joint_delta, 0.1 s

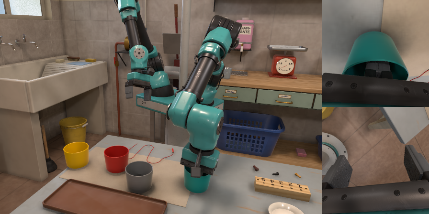R joints -34 36 133 -107 13 -130, 469 110 147, 32 29 -90, 95 -11 30, 94. L joints 22 48 76 -18 50 3, 664 542 23, 1 -9 -100, 24 -97 9, 0. Camera 1200 851 454, -73 -61 -32, -65 76 1

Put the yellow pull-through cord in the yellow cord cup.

L499499500500502500500
